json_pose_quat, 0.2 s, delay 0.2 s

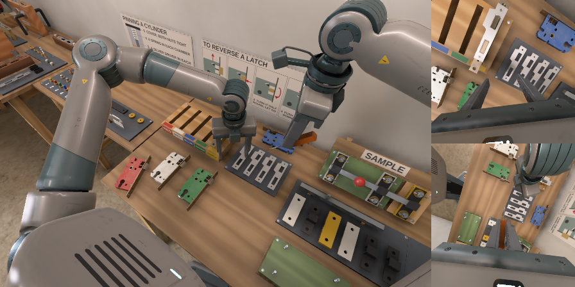R 474 -131 1139, 0 9 -100, 100 0 0, 15. L 540 20 920, 3 -4 -100, 41 -91 5, 80. Base. Camera 105 -95 1537, 58 24 -78, 37 -93 -1
{"right": {"position": [0.474, -0.131, 1.139], "rotation": [0.031, -0.705, -0.708, -0.032], "gripper": 0.015}, "left": {"position": [0.540, 0.020, 0.920], "rotation": [0.021, 0.978, 0.209, 0.012], "gripper": 0.080}, "base": [0.000, 0.000, 0.000]}

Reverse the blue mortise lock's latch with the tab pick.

{"right": {"position": [0.474, -0.131, 1.140], "gripper": 0.000}, "left": {"position": [0.638, -0.054, 0.922], "rotation": [0.032, 0.886, 0.462, 0.029]}}
